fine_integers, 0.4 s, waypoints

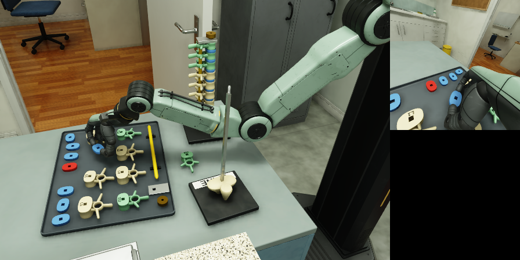R 810 -193 39, 31 15 -94, 44 -90 0, 23, tips 23 27 129, 22 85 130, 8 54 78, -14 51 69. Base. Camera 766 610 686, -26 -75 -60, -95 32 0
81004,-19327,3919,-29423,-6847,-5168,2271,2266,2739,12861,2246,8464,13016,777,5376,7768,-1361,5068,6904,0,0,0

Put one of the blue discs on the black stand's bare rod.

80986,-19331,13705,-29422,-6852,-5173,764,2292,3026,12778,2286,8060,12913,776,5326,7824,-1358,5032,6952,3,0,-5
